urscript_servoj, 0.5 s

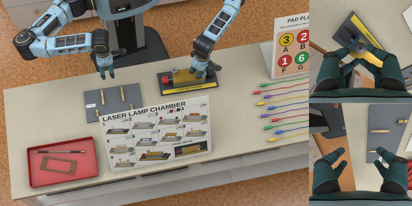R joints 100 62 -78 129 -73 103 -98, 350 -200 937, 0 0 -100, 98 -21 0, 70, tips 19 -43 131, 19 43 131, -19 43 131, -19 -43 131. L joints 95 42 -86 97 -85 97 -1, 488 167 891, -1 0 -100, 56 -83 0, 22, tips 18 19 130, 19 -19 131, -19 -7 127, -19 4 126. Torso joints 562. Base. Camera 1239 -310 2625, -36 13 -92, 36 93 -1
servoj([1.7477, 1.0894, -1.3649, 2.2596, -1.2754, 1.7912, -1.7182]) # right
rq_move(95) # right
set_thumb([0.019, -0.043, 0.131]) # right
set_index([0.019, 0.043, 0.131]) # right
set_middle([-0.019, 0.043, 0.131]) # right
set_ring([-0.019, -0.043, 0.131]) # right
servoj([1.6651, 0.7334, -1.5049, 1.6863, -1.4820, 1.6917, -0.0198]) # left
rq_move(206) # left
set_thumb([0.018, 0.019, 0.130]) # left
set_index([0.019, -0.019, 0.131]) # left
set_middle([-0.019, -0.007, 0.127]) # left
set_ring([-0.019, 0.004, 0.126]) # left
set_torso([0.562])
set_base([0.000, 0.000, 0.0000])

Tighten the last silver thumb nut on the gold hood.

servoj([1.7470, 1.0894, -1.3655, 2.2580, -1.2764, 1.7912, -1.7199]) # right
set_ring([-0.019, -0.044, 0.131]) # right
servoj([1.6563, 0.7868, -1.4928, 1.6886, -1.4941, 1.7049, -1.3828]) # left
rq_move(240) # left
set_thumb([0.018, 0.005, 0.125]) # left
set_index([0.019, 0.006, 0.120]) # left
set_middle([-0.019, 0.003, 0.122]) # left
set_ring([-0.019, -0.006, 0.121]) # left
set_base([0.000, 0.000, 0.0001])
